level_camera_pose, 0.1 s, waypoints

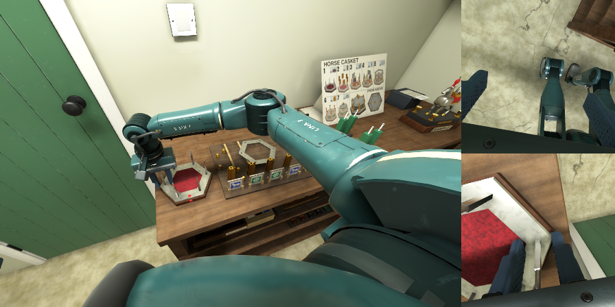R -219 446 336, 1 100 -1, -94 0 -33, 31. L -364 252 27, -1 100 0, 87 1 49, 110. Base. Head -29 43. Camera 485, 0 69 73, 100 0 0
R445612334501600499406500467031 L409563257499600500587501549110 B500500500 E500500

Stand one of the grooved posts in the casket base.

R446610334501600499406501467031 L409563257500600500587500549110 E505500
